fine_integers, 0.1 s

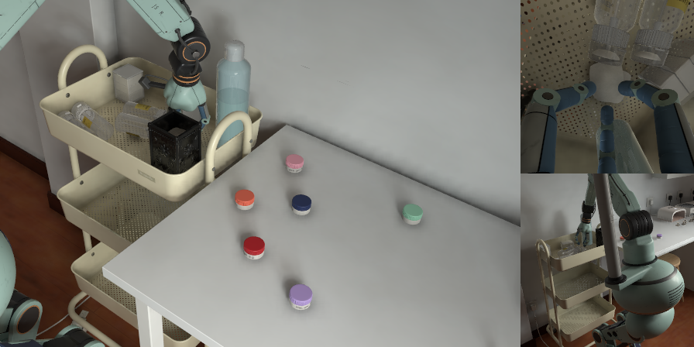R 510 -104 15, 11 17 -98, 99 -9 10, 32, tips 0 -24 147, 21 12 147, -21 12 146. Base. Camera -433 -831 821, 69 37 -62, 52 -85 6
50965,-10431,1465,-22622,-20832,-3113,3234,0,-2426,14656,2094,1216,14675,-2088,1191,14637,0,0,0

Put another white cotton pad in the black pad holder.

51077,-10066,-597,-22616,-20836,-3135,3228,0,-2435,14655,2088,1161,14673,-2085,1246,14634,-3,-1,0
